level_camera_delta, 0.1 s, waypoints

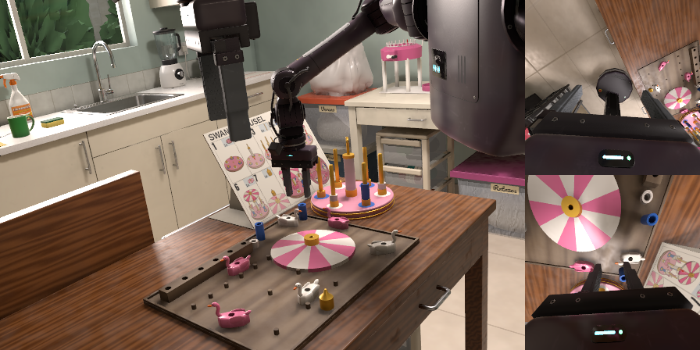R 34 468 1257, 0 100 1, -89 0 45, 40. L -52 108 541, 0 100 0, -26 0 96, 110. Base. Camera 586, -4 31 95, 99 13 0

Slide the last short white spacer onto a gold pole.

R440516469500505500500 L501500500500502501500 B500500500
